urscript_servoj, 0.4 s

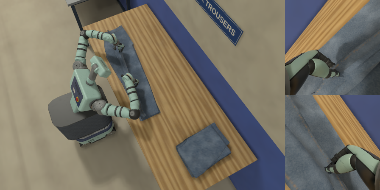R joints 124 76 -60 124 131 -116 109, 524 -143 38, -23 -3 -97, 96 12 -23, 0, tips 12 32 106, 18 41 105, 3 39 106. L joints -40 126 93 107 127 -101 82, 563 262 41, -25 0 -97, -97 -1 25, 0, tips 13 -32 106, 18 -45 106, 4 -43 106. Torso joints 7. Base. Camera 233 -1025 1710, 17 41 -90, 90 -43 -3
servoj([2.1610, 1.3261, -1.0417, 2.1717, 2.2863, -2.0173, 1.9090]) # right
rq_move(255) # right
set_thumb([0.012, 0.032, 0.106]) # right
set_index([0.018, 0.041, 0.105]) # right
set_middle([0.003, 0.039, 0.106]) # right
servoj([-0.6899, 2.2062, 1.6186, 1.8732, 2.2239, -1.7560, 1.4232]) # left
rq_move(255) # left
set_thumb([0.013, -0.032, 0.106]) # left
set_index([0.018, -0.045, 0.106]) # left
set_middle([0.004, -0.043, 0.106]) # left
set_torso([0.007])
set_base([0.000, 0.000, 0.0000])

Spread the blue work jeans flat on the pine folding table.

servoj([2.1732, 1.3765, -1.0052, 2.3230, 2.1462, -1.9808, 2.0124]) # right
set_thumb([0.017, 0.069, 0.085]) # right
set_index([0.014, 0.017, 0.091]) # right
set_middle([0.005, 0.026, 0.098]) # right
servoj([-0.6615, 2.1305, 1.6322, 1.9919, 2.0772, -1.6666, 1.4487]) # left
set_thumb([0.017, -0.070, 0.085]) # left
set_index([0.015, -0.020, 0.094]) # left
set_middle([0.004, -0.031, 0.099]) # left
